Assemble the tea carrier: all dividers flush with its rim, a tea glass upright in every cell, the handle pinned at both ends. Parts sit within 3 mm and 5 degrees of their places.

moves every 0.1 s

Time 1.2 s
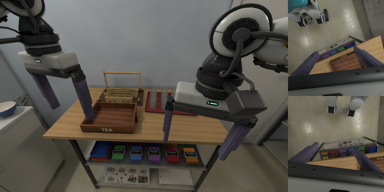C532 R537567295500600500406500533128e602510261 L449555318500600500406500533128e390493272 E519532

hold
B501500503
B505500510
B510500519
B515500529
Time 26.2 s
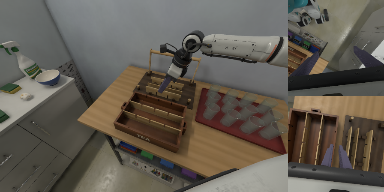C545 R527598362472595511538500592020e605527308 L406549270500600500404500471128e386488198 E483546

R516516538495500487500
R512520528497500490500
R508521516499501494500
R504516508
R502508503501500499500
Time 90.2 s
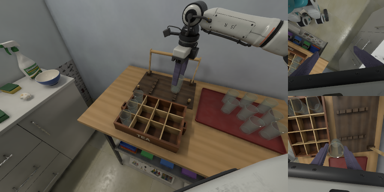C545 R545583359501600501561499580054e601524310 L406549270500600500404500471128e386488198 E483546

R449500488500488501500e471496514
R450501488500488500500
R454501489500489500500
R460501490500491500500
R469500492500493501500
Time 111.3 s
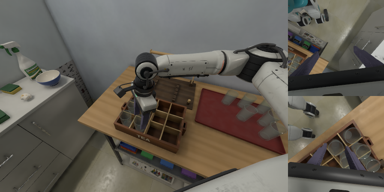C545 R500607319491599497462500592066e582535318 L406550270500600500404500471128e385489198 E483546

R534478504499511500500
R544486506499515500500
R550495506500517500500
R552499506500517500500
R552500507500518499500
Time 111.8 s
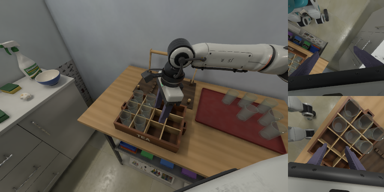C545 R524598322489599499489500599066e605532309 L406549270500600500404500471128e386488198 E483546

R552500507500518499500
R552499507499517499500
R552499506499517499500
R552499506500518499500
R553500506500518500500
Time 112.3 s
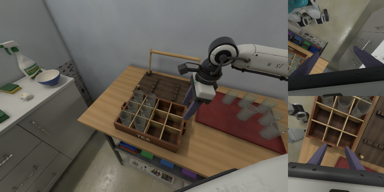C545 R552597325490599502523500597066e626533289 L406549270500600500404500471128e385488198 E483546

R553500507500517500500
R552499507500517499500
R552499506500518499500
R552499506500518499500
R552499507500517499500
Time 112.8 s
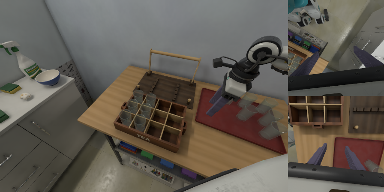C545 R581597329491599505554500584066e637533269 L406549270500600500404500471128e386488198 E483546

R552499507500517499500
R553499507500518500500e506502476
R553499506500518500500e505503480 Le500502500
R552499506500517499500e504501484
R551499506500517499500e503499488
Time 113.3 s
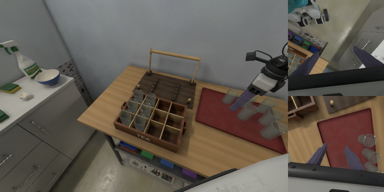C545 R610596332493599508578501562066e640533257 L406549270500600500404500471128e385488198 E483546

R551500506500517499500e502500491
R546500506500516499500e502501495
R538501505500513499500e500501498
R525506503500509499500e501500499
R514511502e501500499
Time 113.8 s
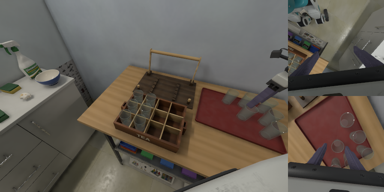C545 R632597335496600509592501540066e640533254 L406549270500600500404500471128e385489198 E483546

R506509501501502499500
hold
R499500500500500500500
hold
hold
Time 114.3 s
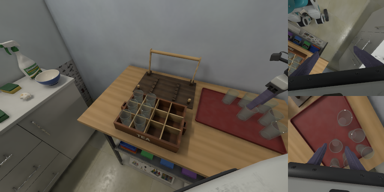C545 R634599335496600509592500538066e640533254 L406549270500600500404500471128e386488198 E483546

R500511500
R500523500
R500526500
R499521500
R499512500
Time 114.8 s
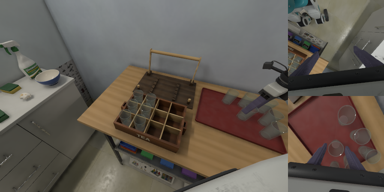C545 R633609335496600509592500538066e640533255 L406549270500600500404500471128e385488198 E483546

R500504500
hold
R500500500500500500483
hold
hold
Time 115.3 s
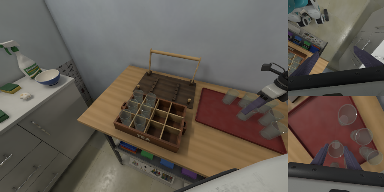C545 R633610335496600509592500538055e640533255 L406549270500600500404500471128e385488198 E483546

hold
R500497500
R500486500
R500471500
R500457500
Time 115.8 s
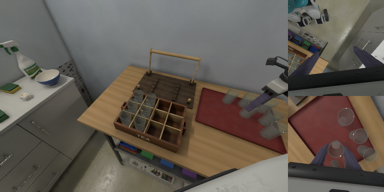C545 R633602335496600509592500538054e640533254 L406549270500600500404500471128e385488198 E483546

R498450500500499500500
R489451501500497500500
R476458502500495500500
R461475504500492500500
R451492505500489500500
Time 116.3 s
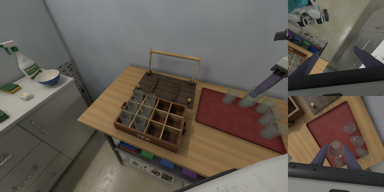C545 R621581336496599509588499547054e640532258 L406549270500600500404500471128e386488198 E483546

R447500506499488500500
R445501506499488501500
R445501506500488501500
R445501505500489501500
R446501505500489501500e487498529
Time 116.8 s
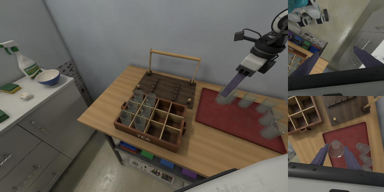C545 R591582339494600507576500565054e636532272 L406549270500600500404500471128e386489198 E483546

R446501505500488500500e486495531 Le500498500
R446501506501488500500e483495532
R446500506501488500500e480496533
R446501505500488501500
R445501505500488501500
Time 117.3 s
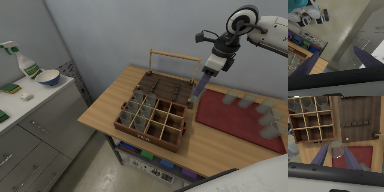C545 R561583342492600506559500581054e625530290 L406549270500600500404500471128e386488198 E483546

R445501505500488501500
R447501505500489500500
R450501505500489500500
R455500504500490501500e468496524
R466500503500493501500e476495516
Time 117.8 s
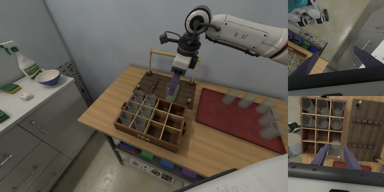C545 R534584345491600503541500591054e607529307 L406550270500600500404500471128e386488198 E483546

R477500502501495501500
R488500501
hold
hold
hold
